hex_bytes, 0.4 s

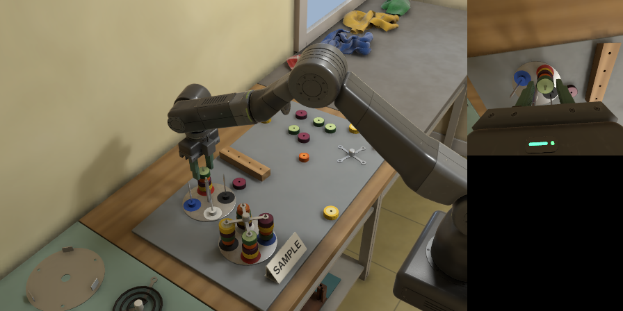R -143 893 1036, 0 100 0, 64 0 77, 44. Base. Camera 983, -4 63 77, 100 6 0

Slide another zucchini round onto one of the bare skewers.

7BDA3A59F7F97FA80091D800800800
